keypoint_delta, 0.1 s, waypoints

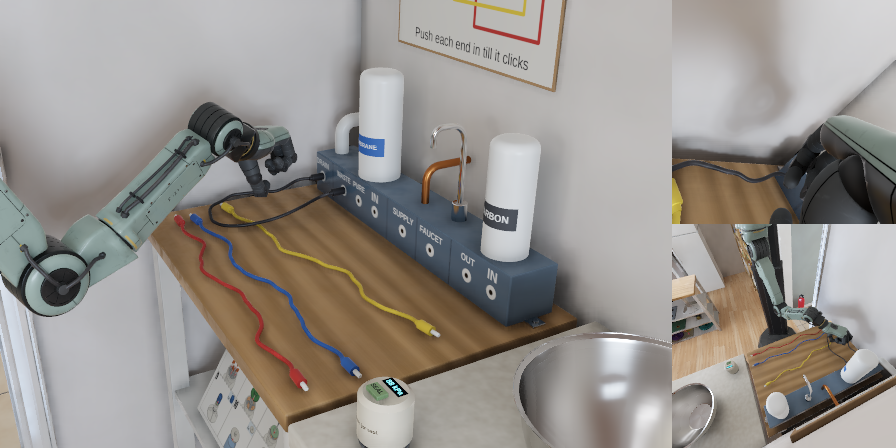R -122 535 1368, 23 92 33, 30 -39 87, 13, tips 22 34 129, 23 78 131, 8 52 90, -14 48 80. Base. Camera 1465, 0 41 91, 100 0 0

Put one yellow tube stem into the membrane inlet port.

R485505488427500514456505510t500500500i500500500m500500500r500500500 B500500500
